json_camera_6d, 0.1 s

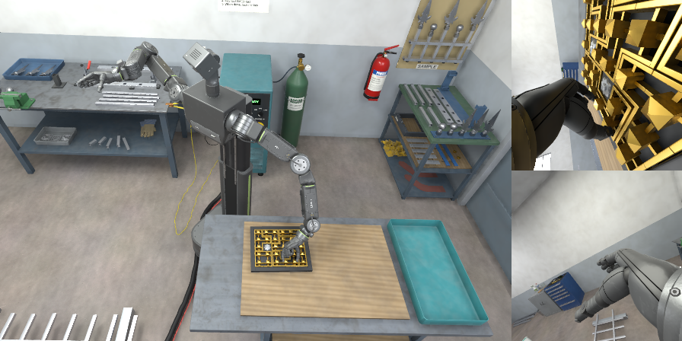R -720 -363 1404, -38 80 -47, -92 -37 12, 81, tips 13 -10 103, 18 89 104, 3 90 105, -11 90 102, -24 88 86. L 166 428 1553, -1 100 5, 100 1 2, 35, tips 13 -8 105, 12 -72 105, 5 -38 53, -9 -36 47, -18 -35 43. Base. Camera 1446, 4 -70 -71
{"right": {"position": [-0.720, -0.363, 1.404], "rotation": [0.075, -0.480, -0.874, -0.923, -0.365, 0.121], "gripper": 0.081, "thumb": [0.013, -0.010, 0.103], "index": [0.018, 0.089, 0.104], "middle": [0.003, 0.090, 0.105], "ring": [-0.011, 0.090, 0.102], "little": [-0.024, 0.088, 0.086]}, "left": {"position": [0.166, 0.428, 1.553], "rotation": [-0.020, -0.050, 0.999, 1.000, 0.009, 0.021], "gripper": 0.035, "thumb": [0.013, -0.008, 0.105], "index": [0.012, -0.072, 0.105], "middle": [0.005, -0.038, 0.053], "ring": [-0.009, -0.036, 0.047], "little": [-0.018, -0.035, 0.043]}, "base": [0.000, 0.000, 0.000]}

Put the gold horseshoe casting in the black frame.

{"right": {"position": [-0.720, -0.363, 1.404], "rotation": [0.075, -0.481, -0.874, -0.923, -0.365, 0.122], "gripper": 0.081, "thumb": [0.013, -0.010, 0.103], "index": [0.018, 0.089, 0.104], "middle": [0.003, 0.090, 0.105], "ring": [-0.011, 0.090, 0.102], "little": [-0.024, 0.088, 0.086]}, "left": {"position": [0.166, 0.429, 1.555], "rotation": [-0.021, -0.051, 0.998, 1.000, 0.008, 0.021], "gripper": 0.020, "thumb": [0.015, -0.031, 0.101], "index": [0.014, -0.049, 0.103], "middle": [0.005, -0.038, 0.053], "ring": [-0.009, -0.036, 0.047], "little": [-0.018, -0.035, 0.043]}, "base": [0.000, 0.000, 0.000]}
